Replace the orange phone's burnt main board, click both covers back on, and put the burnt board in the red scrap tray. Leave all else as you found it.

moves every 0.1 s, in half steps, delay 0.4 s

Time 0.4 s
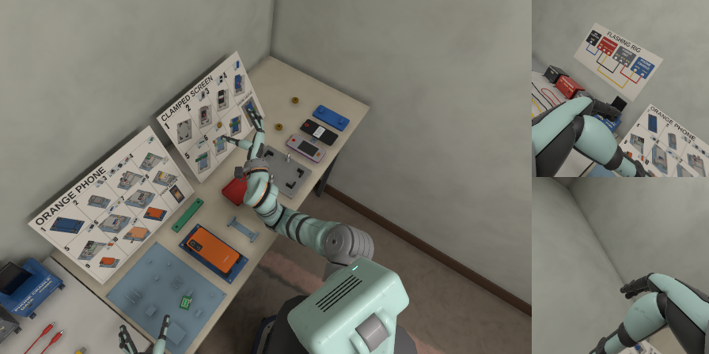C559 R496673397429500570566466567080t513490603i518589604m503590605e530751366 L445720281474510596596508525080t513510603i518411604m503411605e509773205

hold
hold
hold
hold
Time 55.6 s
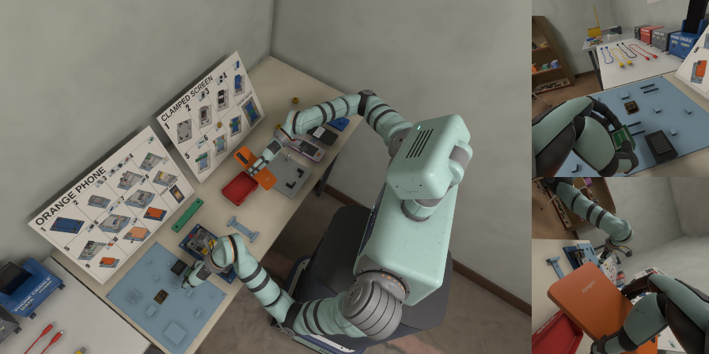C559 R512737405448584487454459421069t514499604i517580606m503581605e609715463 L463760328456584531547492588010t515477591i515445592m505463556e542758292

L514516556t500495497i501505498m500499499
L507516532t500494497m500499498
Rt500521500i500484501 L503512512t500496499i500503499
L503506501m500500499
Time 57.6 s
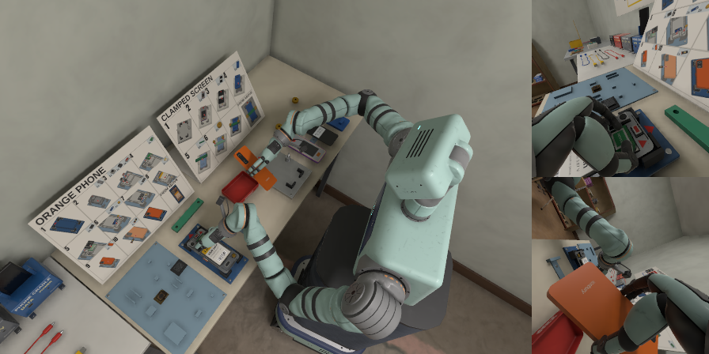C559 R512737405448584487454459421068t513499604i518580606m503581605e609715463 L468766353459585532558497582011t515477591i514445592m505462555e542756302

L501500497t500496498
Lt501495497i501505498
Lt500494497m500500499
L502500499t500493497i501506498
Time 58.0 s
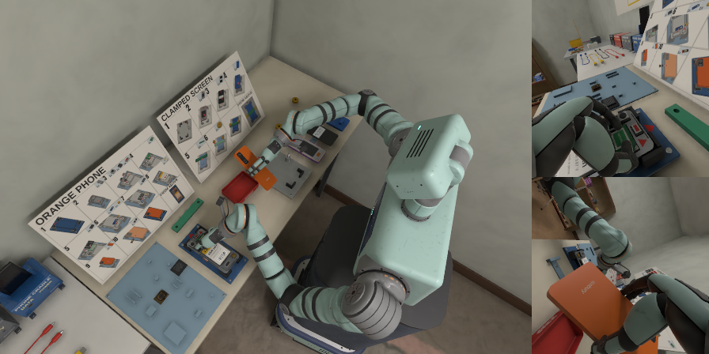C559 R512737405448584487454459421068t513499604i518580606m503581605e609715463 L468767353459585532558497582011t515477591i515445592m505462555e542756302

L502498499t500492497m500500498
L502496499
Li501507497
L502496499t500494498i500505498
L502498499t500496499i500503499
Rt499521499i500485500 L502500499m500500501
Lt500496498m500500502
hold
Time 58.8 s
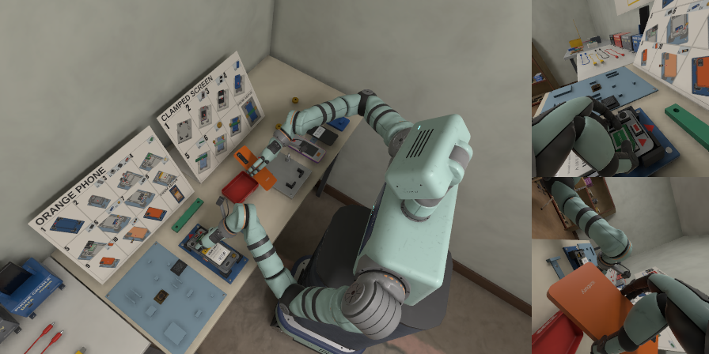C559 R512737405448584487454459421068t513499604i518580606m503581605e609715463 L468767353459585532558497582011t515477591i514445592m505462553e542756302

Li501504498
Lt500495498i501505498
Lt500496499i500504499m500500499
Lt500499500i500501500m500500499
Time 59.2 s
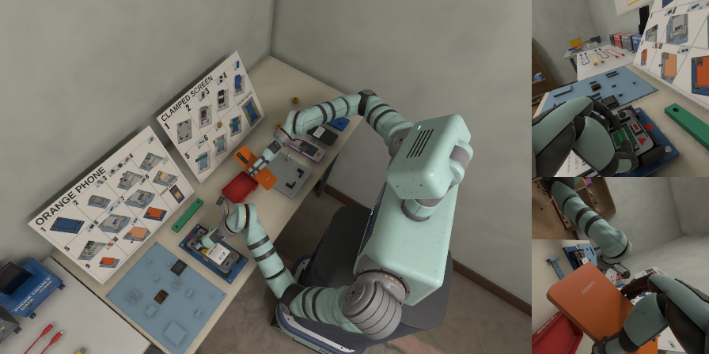C559 R512737405448584487454459421068t512499604i518580605m504581605e609715463 L469767353459585532558497582011t515477591i514445592m505462554e542756302

Rt501521500i499484501 Lt500501500i500499500m500501500
Lt500502500i500498500m500500501
Lt500503500i500497500
hold
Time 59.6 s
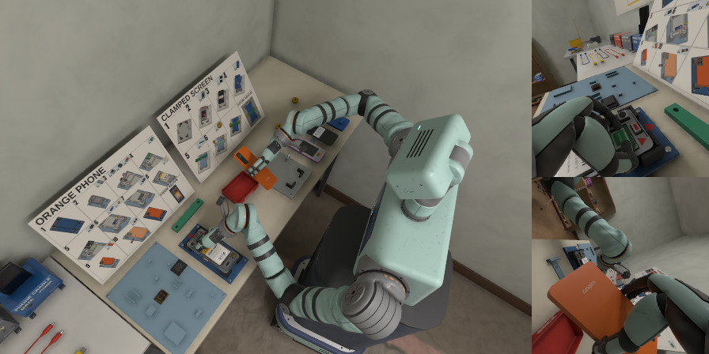C559 R512737405448584487454459421068t512499604i518580605m504581605e609715463 L469767353459585532558497582011t515477591i514445592m505462554e542756302

Lt500501500
hold
L501494497i499499500
Rt502521500 L502482496500498500500
L500468493501498502500m500500501
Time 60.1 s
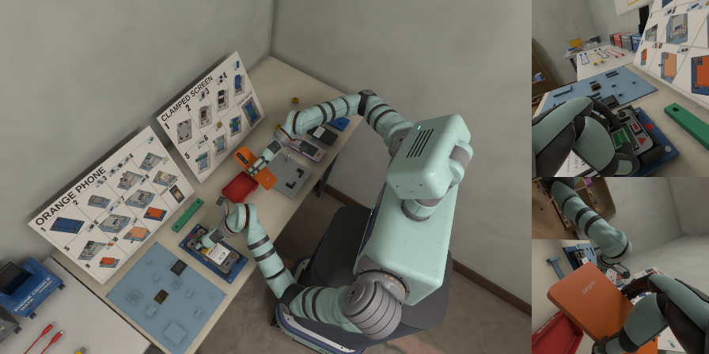C559 R512737405448584487454459421069t512499604i518580605m504581605e609715463 L469767353459585532558497582015t515480591i515442592m505463555e542756302

L495450479501498504500m500501504e490496500
L491442462501498504500t499500500m500500505e486496490
L480460434501498504500m500500505e488502467
L471486411501498504500m500500504e489506440
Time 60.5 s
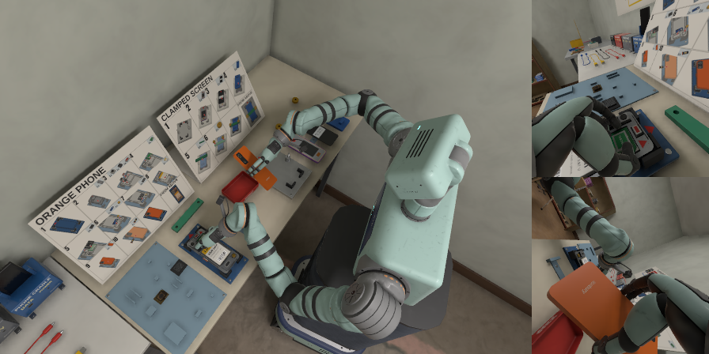C559 R512737405448584487454459421069t513499604i518580605m504581605e609715463 L468764353458585532557497582015t515480591i514441592m505462555e542756303

L470506412501498504500e491506429
L470518426501496504500e491502433
L474524455501498504500
L481522479501498504500
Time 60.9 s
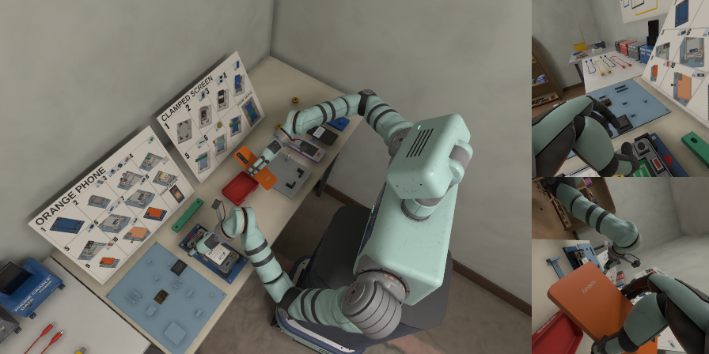C559 R512737405448584487454459421069t513499604i518580605m503581605e609715463 L464756340455584532556499583015t514480591i514441592m505463561e539756296

L490512492
hold
hold
hold
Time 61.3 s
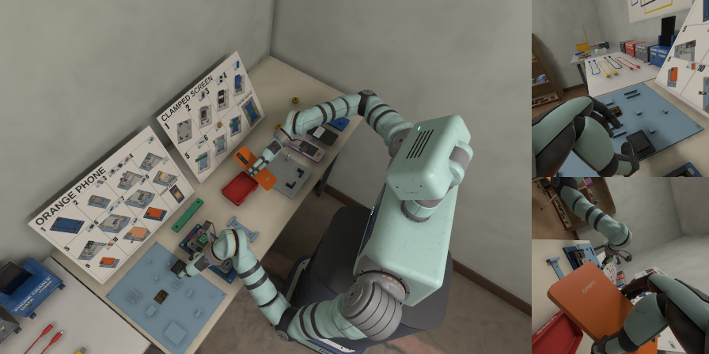C559 R512737405448584487454459421069t513499604i518580605m503581605e609715463 L458761329452582531554500584015t514480591i514441592m505463562e538756285

hold
L492504503499500498500t500502500i500498500
L480512506
L474524508498500497500
L473534506497502495500
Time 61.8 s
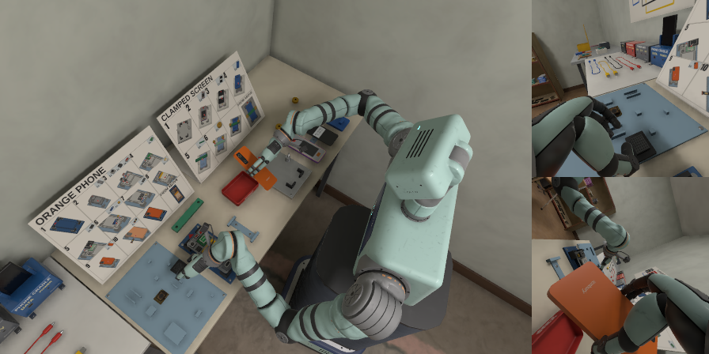C559 R512737405448584487454459421069t513499604i518580605m503581605e609715463 L457762329452582531554500584015t514480591i514441592m505463562e538756284

L479534505497502495500
L489530502498500497500e487492499
L498520501
L502510499
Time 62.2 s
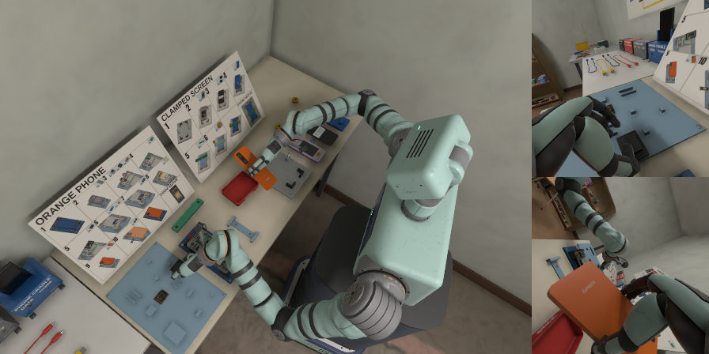C559 R512737405448584487454459421069t513499604i518580605m503581605e609715463 L452768331454584530555500584017t514481591i514440592m505463562e534754286

hold
hold
hold
Lt501495500i501505500
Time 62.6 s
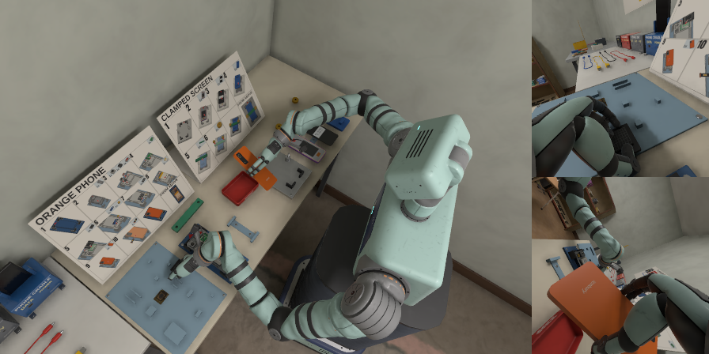C559 R512737405448584487454459421069t513499604i518580605m503581605e609715463 L450773331455585529555500584017t514481591i514439592m505463562e533753285

hold
Li500505500
Lt500501499i500501499
Lt500498498i500503498m500500499
Lt500496498i501505497m500500497
L502494499i501504499
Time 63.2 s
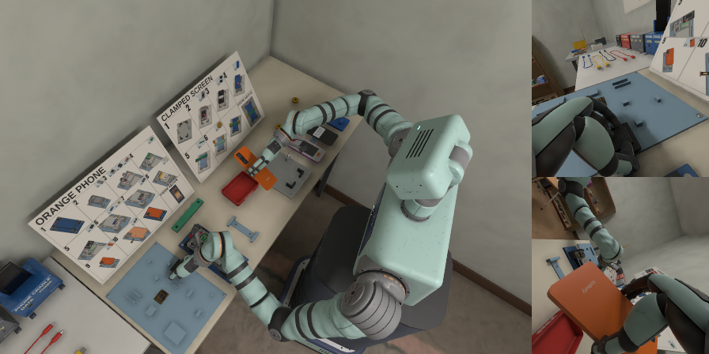C559 R512737405448584487454459421069t513499604i518580605m503581605e609715463 L450773331455585529555500584013t514479591i515443592m505463562e533753285

L502486499t500495499i501506499m500500497
L502470499i501506498m500500497
L502452499500502500500t500497499i500504499
L515444514m500500497
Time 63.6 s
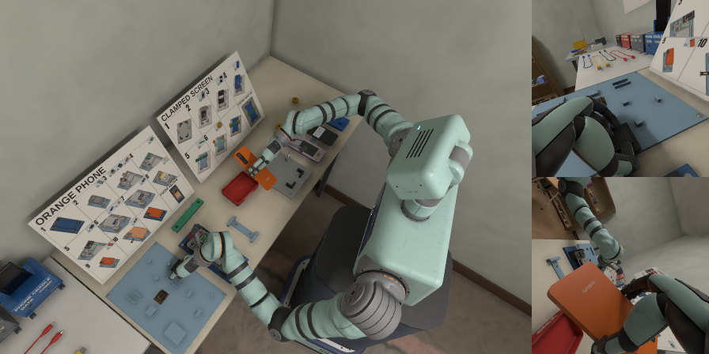C559 R512737405448584487454459421069t513499604i518580605m503581605e609715463 L450773331455585529555500584013t514479590i514443591m505463560e533753285

L537448545500502500500e506500544
L556464566t500496498e516504556
L565484574500502500500i501505498m500499498e529508560
L560502571t500495498i501506497e530506552
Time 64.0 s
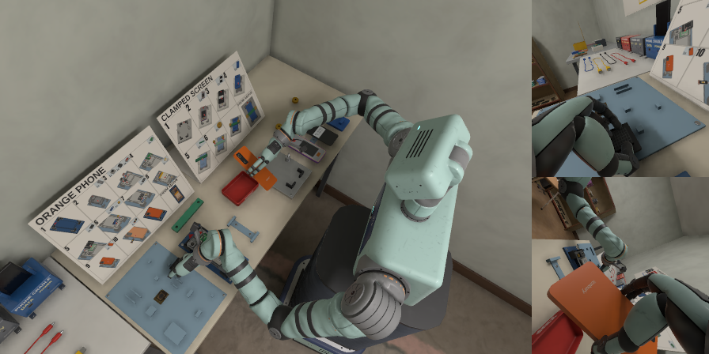C559 R512737405448584487454459421069t513499604i518580605m503581605e609715463 L451766332456585529555500583013t514479591i514443592m505463557e533753289

L548514557t500496499i501505498m500499498e524504535
L532518536500502500500t500497499i501504498
L516518516m500501501
L507512503
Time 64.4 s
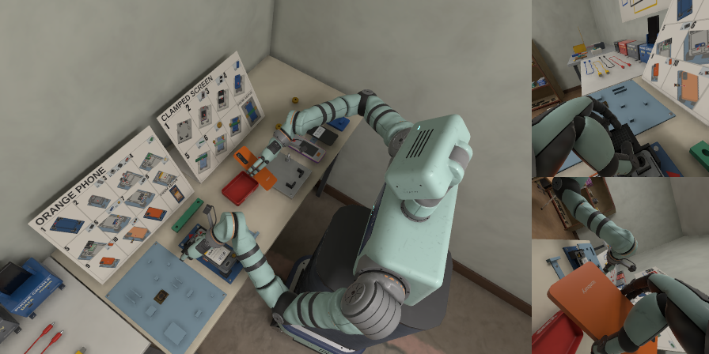C559 R512737405448584487454459421069t513499604i518580605m503581605e609715463 L463760346456585530557500582013t514479590i514443592m505463555e539755300

hold
L501500497
L501498497
hold
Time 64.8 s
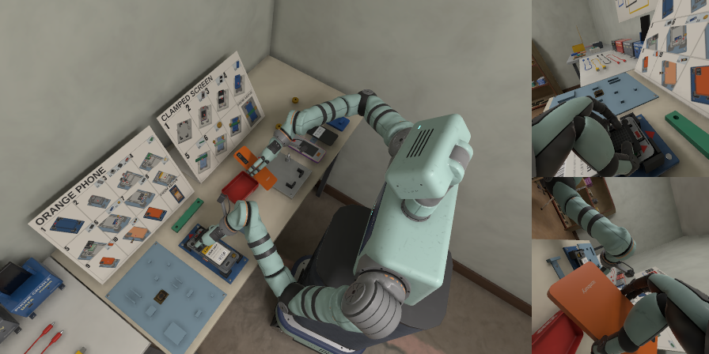C559 R512737405448584487454459421069t513499604i518580605m503581605e609715463 L469764353456585530557501582013t514479591i515443592m505463554e541755302

L501498497502500499500
L501500497505502497500
L501502497
L501502497
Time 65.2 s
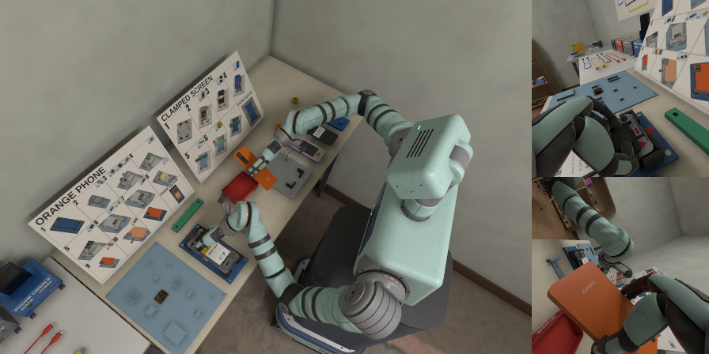C559 R512737405448584487454459421069t513499604i518580605m503581605e609715463 L469765353456585530557500582013t514479591i515443592m505463555e541755302

L501502497
L501504497
L502506499
L502510499
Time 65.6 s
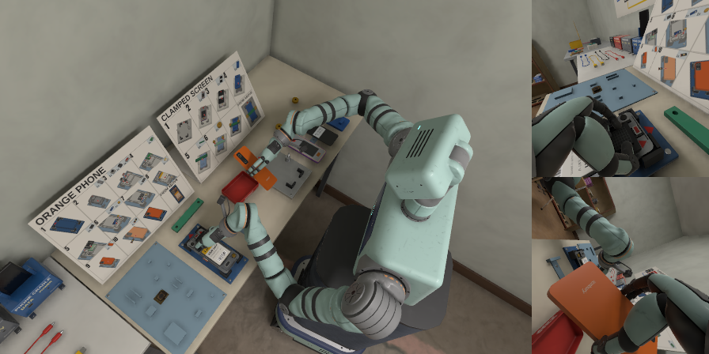C559 R512737405448584487454459421069t513499604i518580605m503581605e609715463 L469766353458585532558498581013t514479591i515443592m505463555e541756302

L502514499m500500501
L501516497i500505499m500499500
L501518497t499495499m500499499
Li500506499
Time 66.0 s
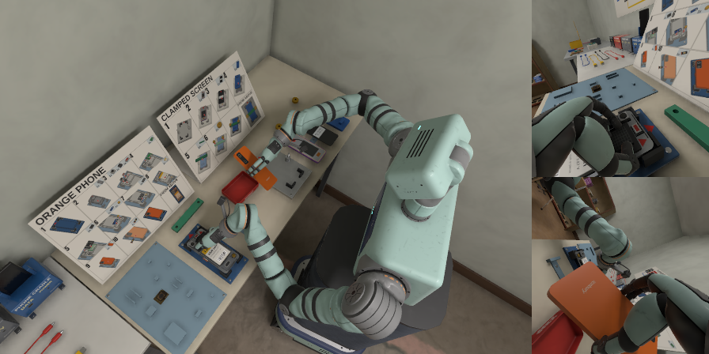C559 R512737405448584487454459421069t513499604i518580605m503581605e609715463 L469767353458585532558498581013t515479591i515443591m505463555e541756301

L499518498t499494499i500507499m500500498
Lt499493498i500508498
L499512498
L499502498
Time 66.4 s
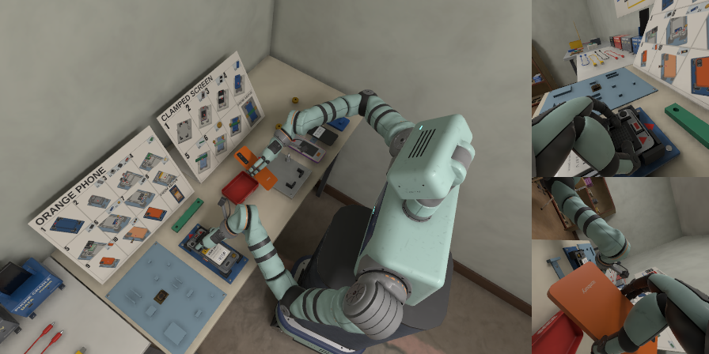C559 R513737405448584487454459421069t513499604i518580605m503581605e609715463 L469767353457585532558499581014t516479590i515443590m505462553e541756301

L499496498
L501492497
L502492499
L502492499t500494498i501507498
Lt501493497
Li501508497
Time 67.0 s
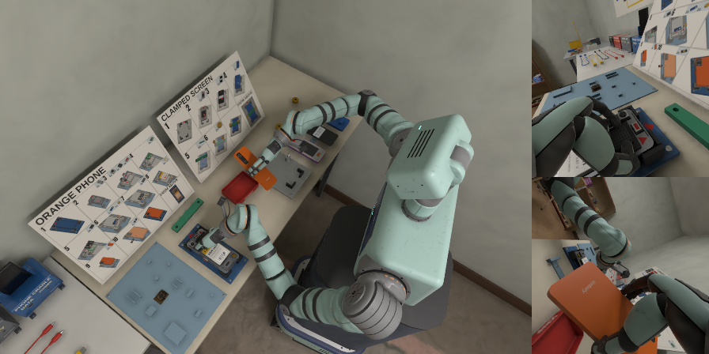C559 R512737405448584487454459421069t513499604i518580605m503581605e608715463 L469767353458585532558498581014t515479591i514443591m505462553e542756302

hold
Lt501496499i501504499
Lt500501500i500501500
Li500499500
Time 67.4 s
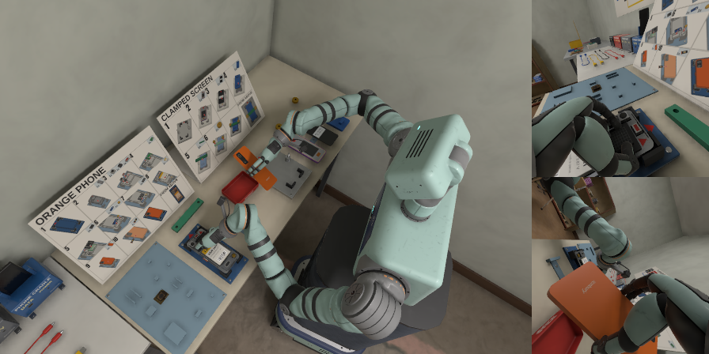C559 R512737405448584487454459421069t513499604i518580605m503581605e609715463 L469767353458585532558498581014t514479591i514443592m505462553e542756302

Lt500502500i500498500
Lt500503500i500497500
Lm500501502
Lt500501500m500500505
Lm500500505
Li500500499m500500505
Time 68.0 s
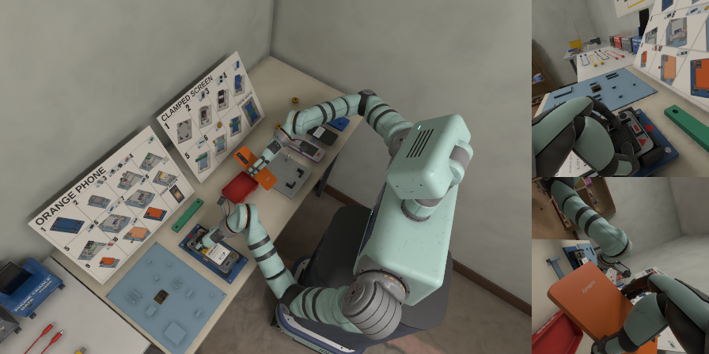C559 R512737405448584487454459421069t513499604i518580605m503581605e609715463 L469766353458585532558498581016t514481591i514441592m505462553e542756302

Lm500500505
L501488497m500501504
L500476493e492496503
R498498489502500499500 L495464482501500502500m500500501e489496498
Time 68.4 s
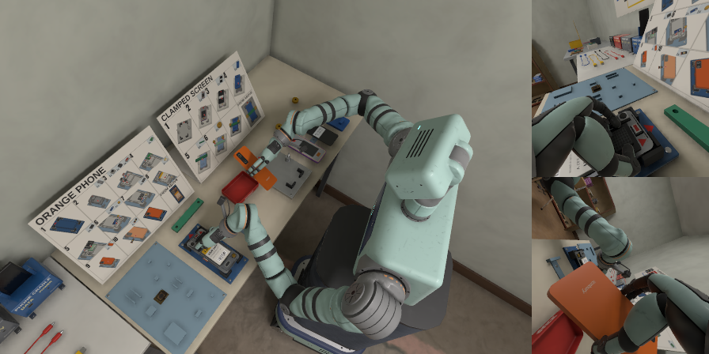C559 R512737405448584487454459421069t513499604i518580605m503581605e609715463 L469766353458585532558498581018t514482591i514440592m505463558e542756302

R490498478503500493500 L487452463501498502500e487496492
R480500460503500486500 L479456440501498502500e486498476
R470504441504500481500 L470470419501498502500e485502452
R460508423505500479500 L463486406499498503500
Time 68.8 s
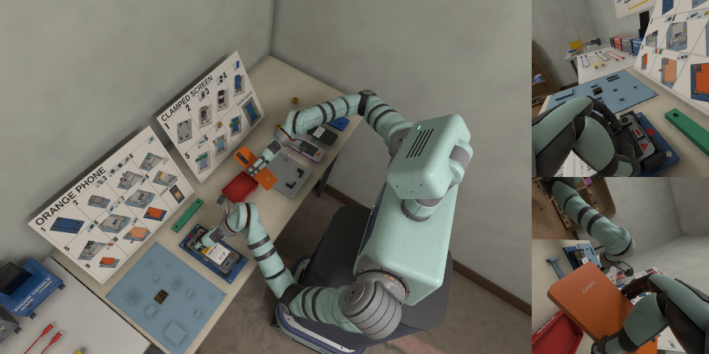C559 R512737405448585487454460421069t513499604i518580605m503581605e608715463 L468762352458585532558498581017t514482591i514440591m505464562e541756302

R454510410505500479500 L461498403501498504500
R452510407505500479500 L463504402e490496420
R452510407506500477500 L463508402e489490416
R453512406506500477500 L464512411499498503500e490488425
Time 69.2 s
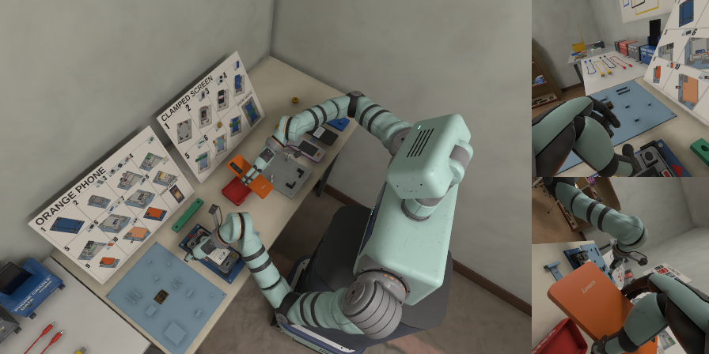C559 R505739393460591489449468420069t513499604i518580605m503581605e592715458 L461755336456584532557498582017t514482591i514440591m505463562e538756293

R453514406505500479500 L466516424501498504500e492488435
R453518409504500481500 L469516444e494488451
R451520410505500479500 L476516468e493488471
R455528415505500479500 L487512487
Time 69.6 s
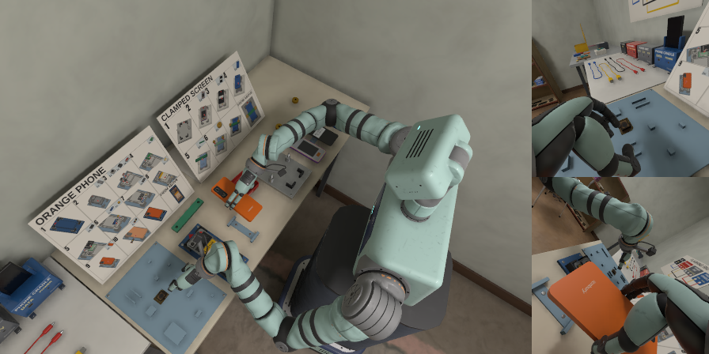C559 R495743373477597493445481419069t513499604i518580605m503581605e570712444 L452758315454583532556499583017t514482591i514440591m505463562e536754275

R459542421504500481500 L498504497
R469550436503500486500
R483554461501500494500
R493546483 L504496502
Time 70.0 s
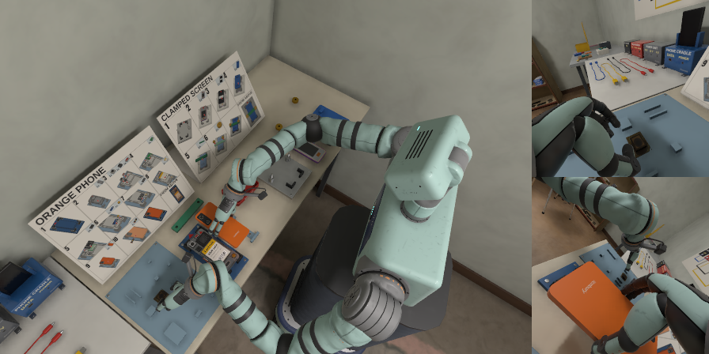C559 R484749353494600498443495418069t513499604i518580605m503581605e554709421 L446762306453582532556499583017t514482591i514440591m505463562e535752268

R498530494
R502516499
hold
hold
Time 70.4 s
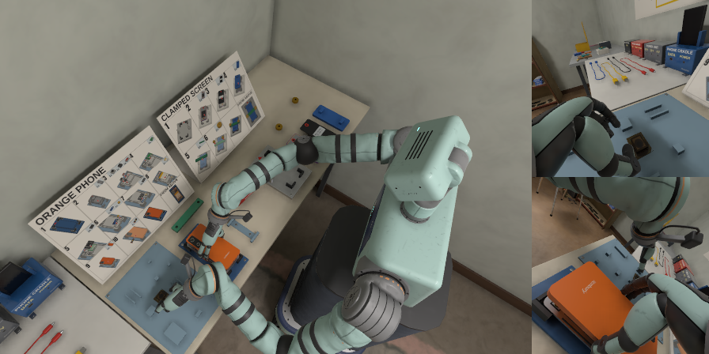C559 R479760343502600499443500418069t513499604i518580605m503581605e550711405 L446762306453582532556499583017t514482591i514440591m505463562e535752268

hold
hold
hold
R503496505 L503496505
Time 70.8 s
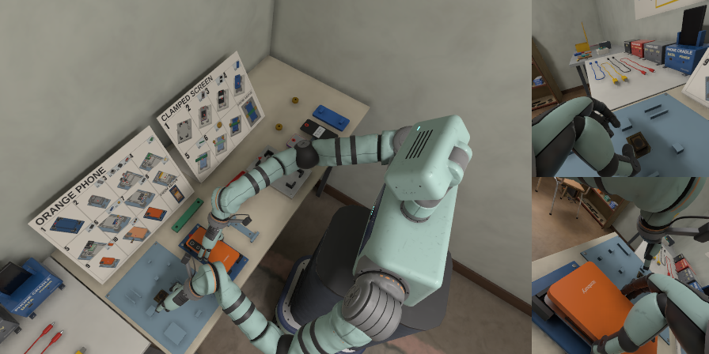C559 R479763343501600499443500418069t513499604i518580605m503581605e550713403 L446762306453582532556499583017t514482591i514440591m505463562e535752267

R504496507
hold
Rt502521500
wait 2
R504498499
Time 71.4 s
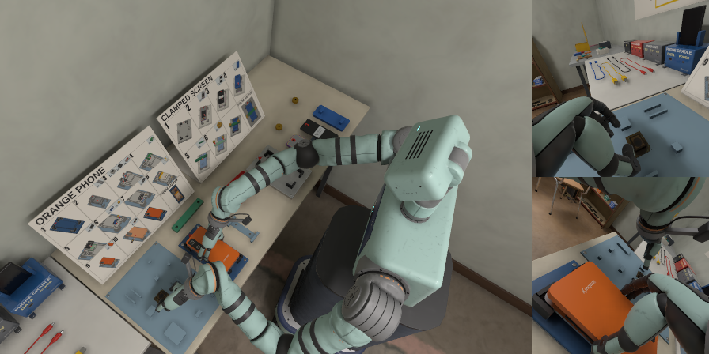C559 R479763343501600499443499418069t513499604i518580605m503581605e551713404 L446762307453582532556499583017t514482591i514440591m505463562e535752268

R503502498501500502500
R502504499
R503504501
R504504502
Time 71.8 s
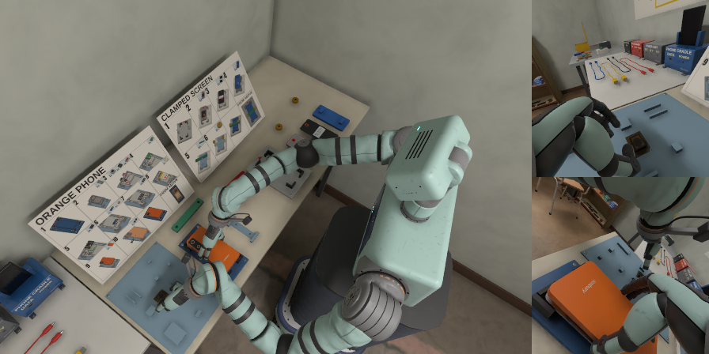C559 R479763343501600499443499418069t514499604i518580605m503581605e551713404 L446762307453582532556499583017t514482591i514440591m505463562e535752268

R504502502
R503500501
hold
hold
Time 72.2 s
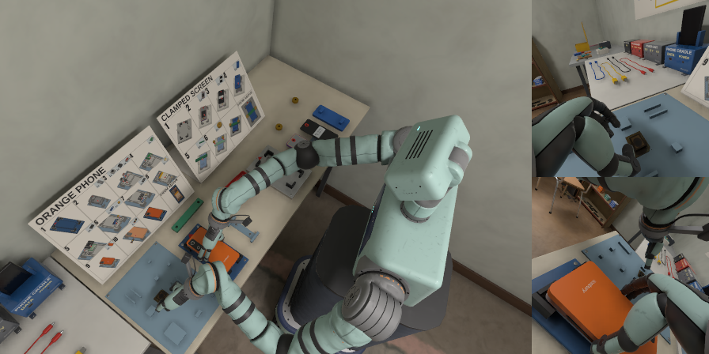C559 R479764343500600499443500418069t514499604i518580605m503581605e551714404 L446762307453582532556499583017t514482591i514440591m505463562e535752268

Rt500514501i500490501m500496500
Rt500503500i500498500m500499500
Rt500499500i500501500m500501500
Rt500499500i500502500m500502500
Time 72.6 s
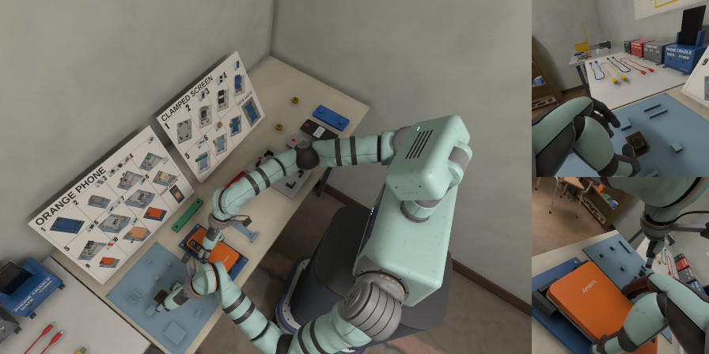C559 R478765343500600499443500418069t514499604i517580605m503581605e551714403 L446762307453582532556499583017t514482591i514440591m505463562e535752268

Rt500498500i500502500m500502500
Rt500498500i500502500m500503500
Rt500493499i500505499m500506500
Rt500494500i500505500
Rt499496500m500503500
Rt499500500
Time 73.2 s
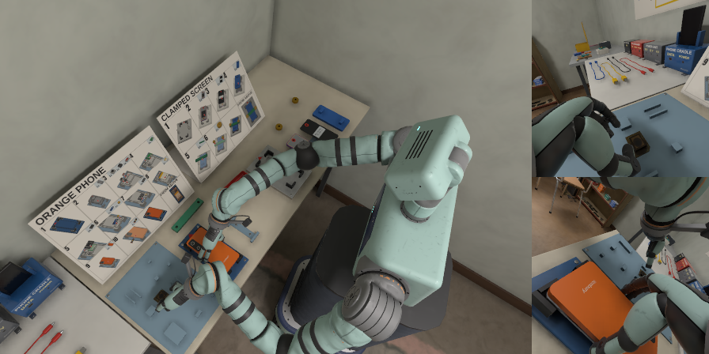C559 R478765343500600499443500418075t514496604i518583605m503583605e551714403 L446762307453582532556499583017t514482591i514440591m505463562e535752268

hold
hold
hold
hold
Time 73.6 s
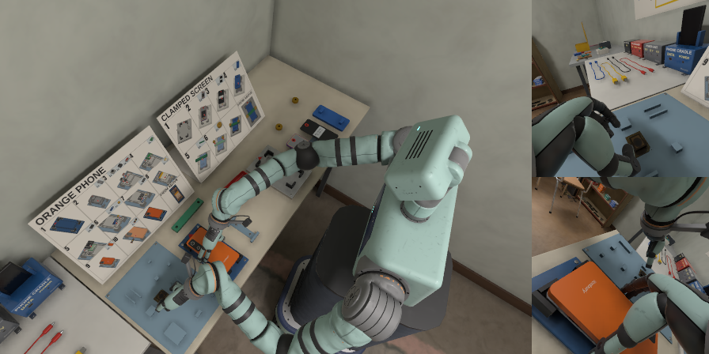C559 R478765343500600499443500418080t513491603i518588604m503588605e551714403 L446762307453582532556499583017t514482591i514440591m505463562e535752268

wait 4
R504494502
R504488502
R504480502
R506472508501500502500
R513472523
R533484545
R542498556
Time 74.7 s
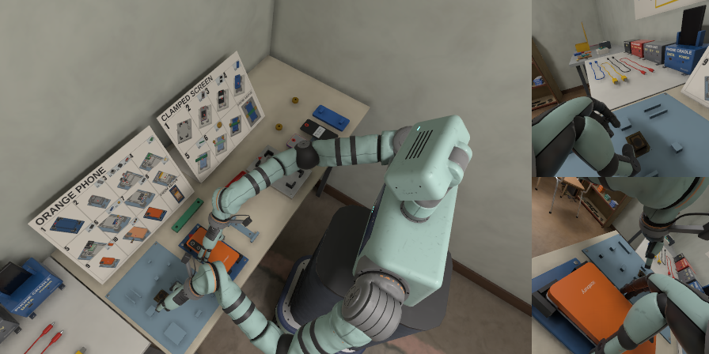C559 R479763343500600499443500418080t513491603i518588604m503588605e551713404 L446762307453582532556499583017t514482591i514440591m505463562e535752268

R529510536
R512516511
R503516501 L502496499
R502514499
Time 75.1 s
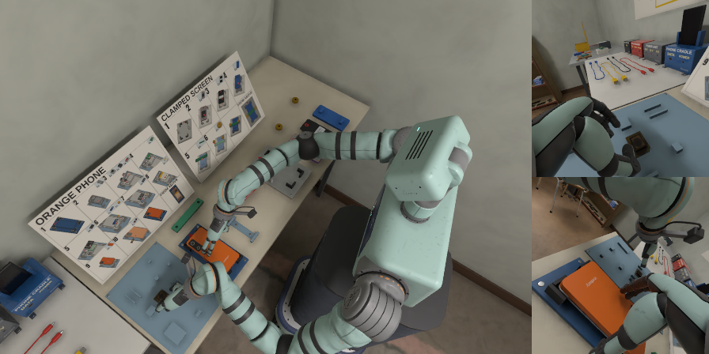C559 R484760351499600500443499418080t513491603i518588604m503588605e554714416 L446762307453582532556499583017t514482591i514440591m505463562e535752268

R503520501
R503524501
R501522502504500495500
R500516500m501501502
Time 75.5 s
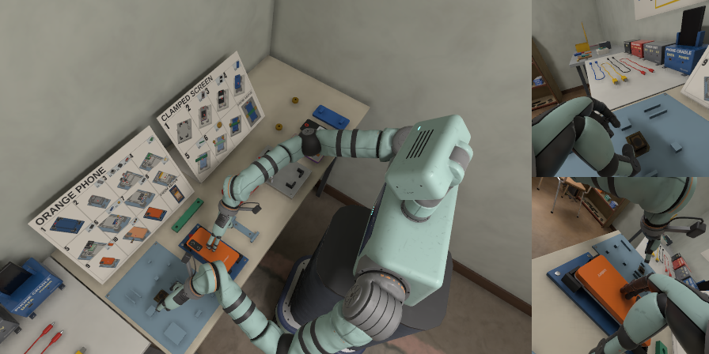C559 R485762353498600499443498418080t513491603i518588604m503587604e555716417 L447762307453582532556499583017t514482591i514440591m505463562e535752268

R502504499
R502490499m501501503
R502476499
R503460498
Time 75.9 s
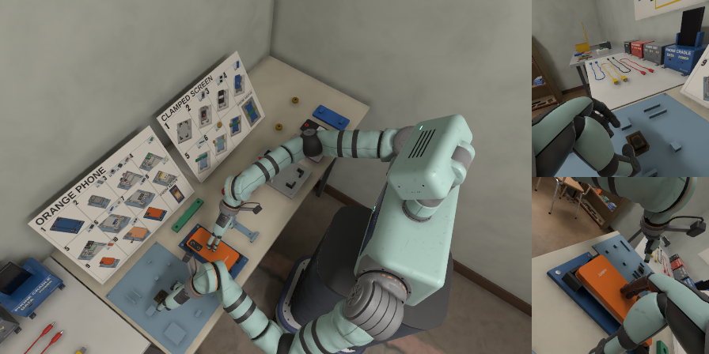C559 R485763353498600497443496418080t513491603i518588604m503588603e556717417 L447762307453582532556500583017t514482591i514440591m505463562e535752268

R504450499m500499499
R506456501m499499499
R504476502
R503492501
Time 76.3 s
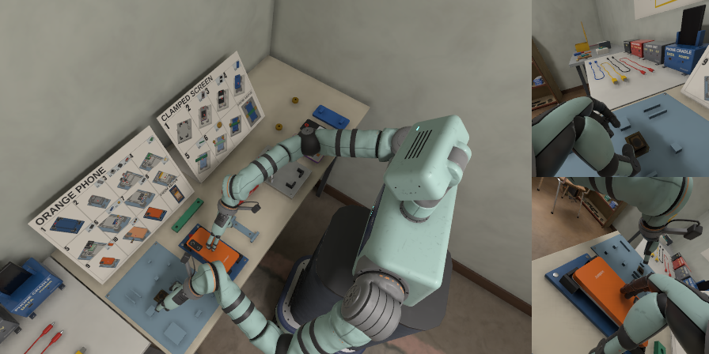C559 R485759353500600500443500418080t513491603i518588604m504589606e554713418 L446762307453582532556499583017t514482591i514440591m505463562e535752268

hold
R503496501
R504492502501502502500 L501498502
R506480506501506504500 L491504504
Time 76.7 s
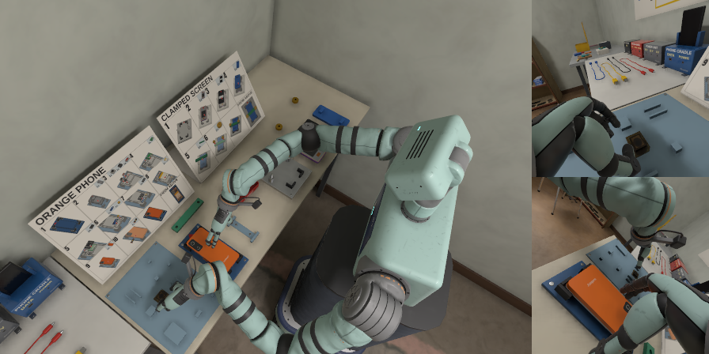C559 R485753353500600500443500418080t513491603i518588604m503588605e553710419 L447762307453582532556499583017t514482591i514440591m505463562e535752268

R507466514500510507500e503480527 L480512506497498499500
R511454531501514512500 L474524508496498498500
R516450549502516513500 L474534508498500497500
R521448568502518513500 L482532505498500497500
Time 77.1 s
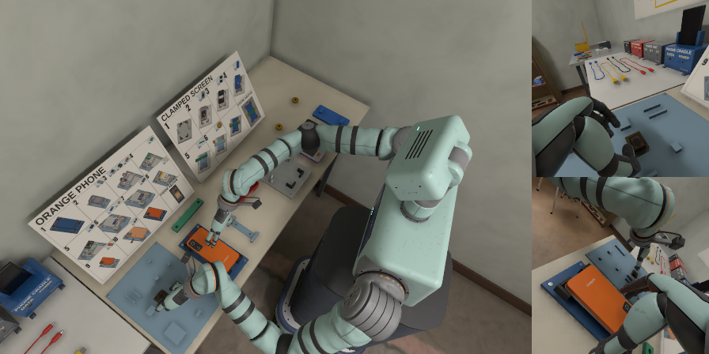C559 R485752353499600501441500419080t513491603i518588604m503588605e554709420 L445763307453582532556499583017t514482591i514440591m505463562e534752268

R526448581501518512500 L492526503
R528454587501518512500 L499516503499500498500
R529460589502518513500 L503508501e493494497
R527464590503518512500
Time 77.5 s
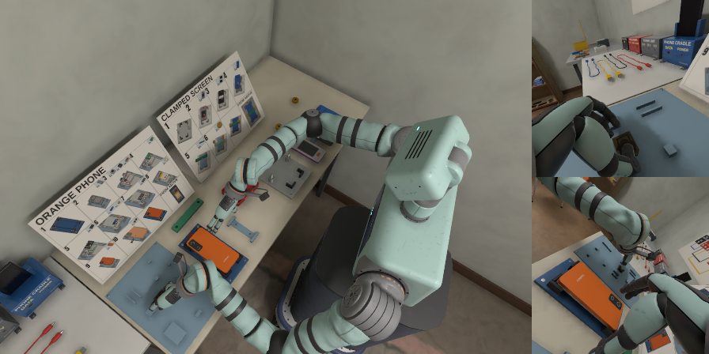C559 R488741363489599502432494427080t513491603i518588604m503588605e558704433 L439770308455584530555500583017t514482591i514440591m505463562e531750271

R527466590502518511500
R526468591502518513500
R527472593502518513500 Li499500501
R527472593503518512500
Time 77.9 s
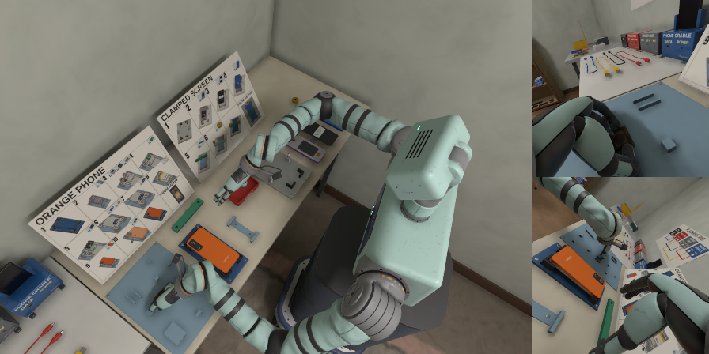C559 R494732383479598506423487437080t513491603i518588604m503588605e570700448 L439773309456585529555500583017t514482591i514440591m505463562e530750270

R527472593503518512500
R527474593502518513500 Li499500500
R527476590502518513500
R527476590503518512500
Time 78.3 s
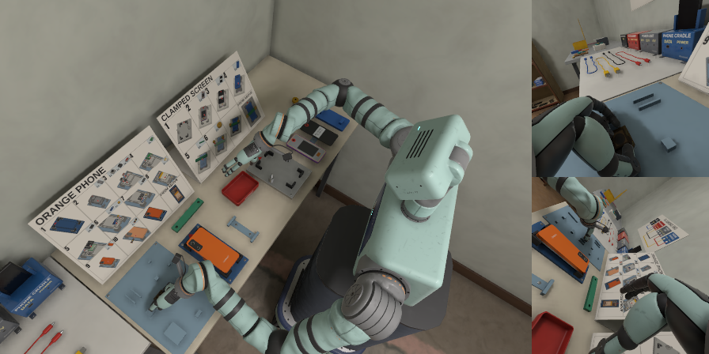C559 R499726403470595510417480448080t513491603i518588604m503588605e586697460 L439773309455585529555500583018t514482591i514440592m505463562e530750270

R526478589502518511500
R523480581502518513500
R520482569502518513500
R515486550502514511500
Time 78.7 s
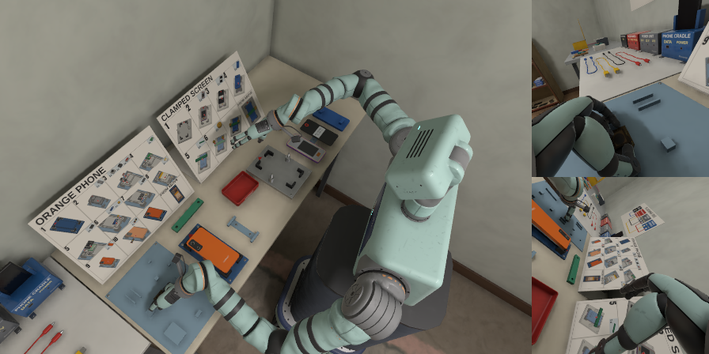C559 R505720424462591516413471460080t513491603i518588604m503588605e603694467 L439773309455585529555501583018t514482591i514439592m505463562e530750270

R510490532502510506500
R506494515
R501496502501502502500
hold
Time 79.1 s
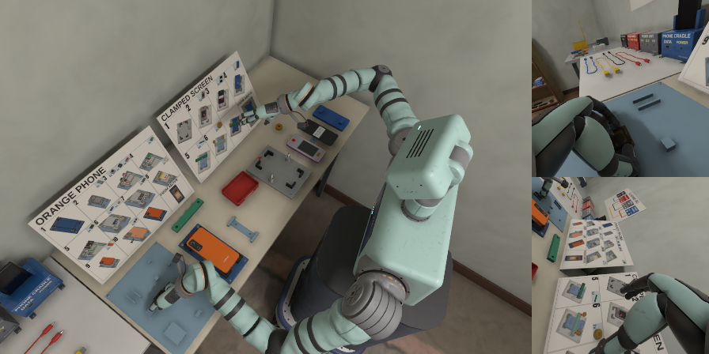C559 R509717440457587522412464470080t513491603i518588604m503588605e615692469 L439773309456585529555500583018t514482591i514439592m505463562e530750270

Li500501500
hold
hold
R499496496
